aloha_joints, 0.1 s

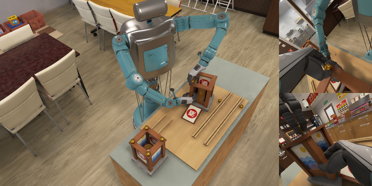R joints 73 9 -120 60 29 34 121, 433 120 932, -56 75 -34, 80 60 -1, 18, tips 15 29 124, 21 62 125, 4 63 126. L joints 112 48 -117 110 118 -40 -35, 428 128 1060, 0 0 -100, -16 99 0, 18, tips 16 -31 124, 23 -65 125, 6 -64 125. Torso joints 381. Base. Camera 1279 -565 2101, -65 22 -73, 42 90 -10
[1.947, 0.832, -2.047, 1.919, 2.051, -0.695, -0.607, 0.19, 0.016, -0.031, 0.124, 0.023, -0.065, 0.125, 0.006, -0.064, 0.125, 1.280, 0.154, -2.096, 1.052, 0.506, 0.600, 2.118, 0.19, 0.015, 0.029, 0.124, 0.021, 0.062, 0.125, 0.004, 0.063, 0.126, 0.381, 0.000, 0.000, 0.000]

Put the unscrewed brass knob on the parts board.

[1.969, 0.840, -2.033, 1.927, 2.062, -0.720, -0.596, 0.03, 0.016, -0.042, 0.121, 0.022, -0.058, 0.123, 0.006, -0.060, 0.123, 1.281, 0.155, -2.095, 1.055, 0.506, 0.599, 2.118, 0.03, 0.018, 0.050, 0.118, 0.020, 0.049, 0.121, 0.004, 0.057, 0.123, 0.381, 0.000, 0.000, 0.000]
